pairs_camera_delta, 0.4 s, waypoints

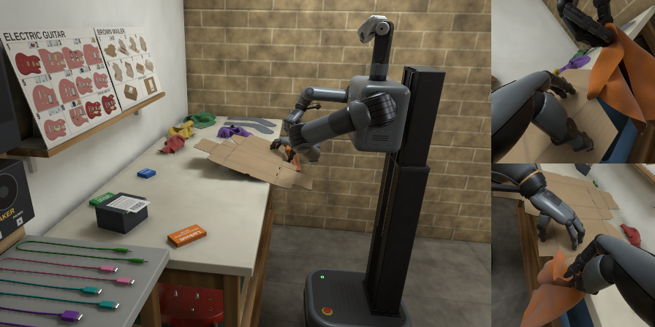R 256 -155 1946, -1 93 36, -80 21 -56, 0, tips 9 43 122, 23 45 123, 6 55 127, -13 47 121. L 191 -50 1866, -36 68 64, 61 69 -39, 86, tips 19 3 124, 28 -98 125, 6 -102 123, -18 -102 120. Base. Camera 1465, 2 -93 -37

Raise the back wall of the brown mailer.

R: position x=+0 y=-7 z=-3 rotation rx=-0.1 ry=+0.1 rz=-0.1 grip=+1 thumb thumb_x=+13 thumb_y=+32 thumb_z=-18 index index_x=-1 index_y=-18 index_z=-9 middle middle_x=+0 middle_y=-16 middle_z=-9 ring ring_x=-1 ring_y=+1 ring_z=+0 | L: position x=-7 y=+11 z=+5 rotation rx=-1.3 ry=+0.6 rz=-1.5 grip=+1 thumb thumb_x=-2 thumb_y=+1 thumb_z=+0 index index_x=+0 index_y=+0 index_z=+0 middle middle_x=+0 middle_y=+3 middle_z=+2 ring ring_x=+0 ring_y=+2 ring_z=+1
